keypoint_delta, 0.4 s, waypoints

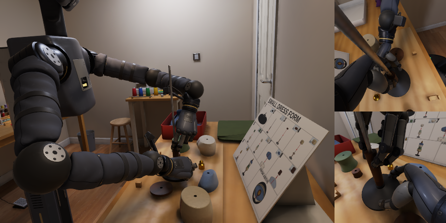R 8 435 772, -9 74 66, 97 -9 23, 70, tips 18 4 124, 24 87 125, 7 90 125, -9 41 60, -21 40 55. L 5 339 800, -34 92 20, 6 -19 98, 18, tips 15 -30 124, 24 -62 125, 6 -64 125, -10 -42 56, -22 -42 51. Base. Camera 1270, -2 25 97, 100 8 0

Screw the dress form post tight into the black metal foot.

R499508502504499500495501497t497502500i500501500m499498500r500500502l500500503 L473501478568503520539497563t499490498i499504499m500505498r500499499l501501501 B500500500
